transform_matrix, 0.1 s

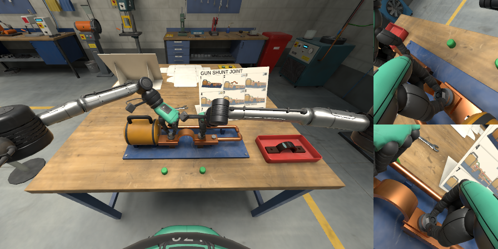R 480 -67 101, -1 1 -100, 100 8 -1, 4, tips 15 33 124, 16 60 125, 6 45 63, -10 42 57, -22 41 51. L 477 74 102, 0 0 -100, 41 91 0, 4, tips 15 -34 124, 15 -61 126, 7 -45 62, -10 -43 56, -22 -42 51. Base. Head 0 42. Camera 103 0 521, 71 0 -70, 0 -100 0
right matrix: -0.078 0.997 -0.010 0.480 0.997 0.078 0.014 -0.067 0.015 -0.009 -1.000 0.101; gripper: 0.004; thumb: 0.015 0.033 0.124; index: 0.016 0.060 0.125; middle: 0.006 0.045 0.063; ring: -0.010 0.042 0.057; little: -0.022 0.041 0.051
left matrix: -0.913 0.408 -0.005 0.477 0.408 0.913 0.000 0.074 0.004 -0.002 -1.000 0.102; gripper: 0.004; thumb: 0.015 -0.034 0.124; index: 0.015 -0.061 0.126; middle: 0.007 -0.045 0.062; ring: -0.010 -0.043 0.056; little: -0.022 -0.042 0.051
base: 0.000 0.000 0.000
head: 0.001 0.734

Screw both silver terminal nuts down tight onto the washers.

right matrix: 0.424 0.906 -0.006 0.480 0.906 -0.424 0.005 -0.068 0.002 -0.008 -1.000 0.102; gripper: 0.000; thumb: 0.017 0.049 0.119; index: 0.019 0.042 0.119; ring: -0.011 0.042 0.056; little: -0.021 0.040 0.052
left matrix: -0.589 0.808 -0.001 0.478 0.808 0.589 0.006 0.074 0.006 0.003 -1.000 0.102; gripper: 0.000; thumb: 0.016 -0.050 0.119; index: 0.018 -0.043 0.119; ring: -0.010 -0.042 0.056; little: -0.021 -0.041 0.052
